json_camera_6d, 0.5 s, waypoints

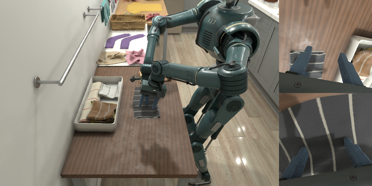R 44 37 1267, 1 79 61, 0 -61 79, 72. L 37 56 994, -25 78 58, -97 -20 -15, 53. Base. Camera 819, -2 -80 -61
{"right": {"position": [0.044, 0.037, 1.267], "rotation": [-1.000, 0.011, 0.009, 0.000, -0.607, 0.794], "gripper": 0.072}, "left": {"position": [0.037, 0.056, 0.994], "rotation": [-0.002, 0.598, -0.801, -0.968, -0.203, -0.149], "gripper": 0.053}, "base": [0.000, 0.000, 0.000]}

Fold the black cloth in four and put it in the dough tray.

{"right": {"position": [0.044, 0.047, 1.274], "rotation": [-1.000, 0.009, 0.009, 0.001, -0.607, 0.795], "gripper": 0.064}, "left": {"position": [0.037, 0.056, 0.994], "rotation": [-0.002, 0.598, -0.801, -0.968, -0.203, -0.149], "gripper": 0.053}, "base": [0.000, 0.000, 0.000]}
